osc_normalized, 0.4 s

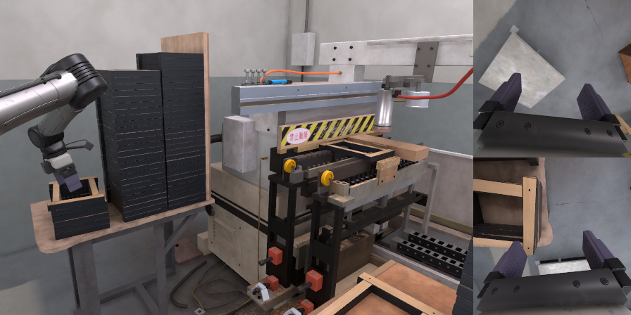R 498 -513 817, 1 -24 -97, -97 -22 4, 94. L 444 -50 914, 0 -13 -99, -71 -70 9, 94. Base. Camera -624 -439 1191, 81 -52 -28, -54 -84 1

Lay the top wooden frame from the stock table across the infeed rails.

[0.288, -0.036, -0.165, -0.112, -0.066, -0.416, -1.00, 0.000, 0.000, 0.000, 0.000, 0.000, 0.000, -1.00, 0.000, 0.000, 0.000]
